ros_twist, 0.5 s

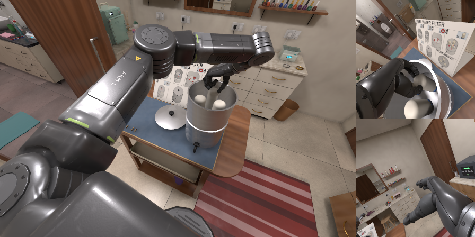R 283 -371 1372, 75 60 -30, 67 -68 32, 96, tips 15 -12 123, 21 106 124, 4 106 125, -13 107 122, -28 104 102. L 571 170 1113, 0 0 -100, -15 -99 0, 30, tips 15 -25 124, 24 -69 125, 6 -70 125, -10 -41 66, -21 -39 60. Base. Head 30 48. Camera 61 69 1470, 58 32 -75, 50 -87 2

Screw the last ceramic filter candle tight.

right_twist: {linear: {x: -0.003, y: 0.002, z: 0.001}, angular: {x: 0.00, y: 0.00, z: 0.00}}
right_gripper: {position: 0.096}
right_thumb: {thumb_x: 0.000, thumb_y: 0.000, thumb_z: 0.000}
right_index: {index_x: 0.000, index_y: 0.000, index_z: 0.000}
right_middle: {middle_x: 0.000, middle_y: 0.000, middle_z: 0.000}
right_ring: {ring_x: 0.000, ring_y: 0.000, ring_z: 0.000}
right_little: {little_x: 0.000, little_y: 0.000, little_z: 0.000}
left_twist: {linear: {x: -0.001, y: 0.003, z: -0.007}, angular: {x: -0.01, y: -0.01, z: -1.80}}
left_gripper: {position: 0.029}
left_thumb: {thumb_x: 0.000, thumb_y: 0.000, thumb_z: 0.000}
left_index: {index_x: 0.000, index_y: 0.000, index_z: 0.000}
left_middle: {middle_x: 0.000, middle_y: 0.000, middle_z: 0.000}
left_ring: {ring_x: 0.000, ring_y: 0.000, ring_z: 0.000}
left_little: {little_x: 0.000, little_y: 0.000, little_z: 0.000}
cmd_vel: {linear: {x: 0.000, y: 0.000}, angular: {z: 0.000}}
head: {pan: 0.00, tilt: 0.00}
